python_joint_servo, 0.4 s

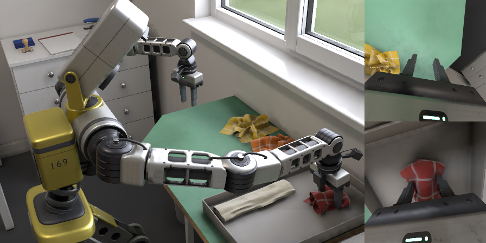R joints 81 33 -79 39 -101 78 5, 633 -365 21, 18 -1 -98, 0 -100 1, 56. L joints 103 47 -97 96 99 -91 68, 468 228 122, 0 0 -100, -34 94 0, 42. Torso joints 300. Base. Camera -151 -1078 875, 35 79 -50, 90 -44 -5
right.servo_j([1.419, 0.578, -1.376, 0.673, -1.758, 1.363, 0.092])
right.gripper.move(0.056)
left.servo_j([1.799, 0.827, -1.700, 1.670, 1.729, -1.596, 1.181])
left.gripper.move(0.042)
torso.move(0.300)
base.move(0.000, 0.000, 0.000)

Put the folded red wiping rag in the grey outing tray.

right.servo_j([1.417, 0.577, -1.376, 0.671, -1.757, 1.361, 0.090])
right.gripper.move(0.070)
